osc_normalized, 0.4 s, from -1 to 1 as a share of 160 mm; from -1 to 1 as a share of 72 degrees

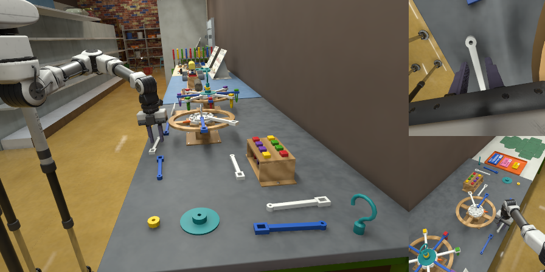R 631 138 20, 6 2 -100, 100 3 6, 30. Base. Camera 896 -827 402, -7 93 -36, 100 5 -6

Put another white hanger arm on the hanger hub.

[-0.003, 0.000, -0.003, 0.000, 0.000, 0.000, 1.00, 0.000, 0.000, 0.000]
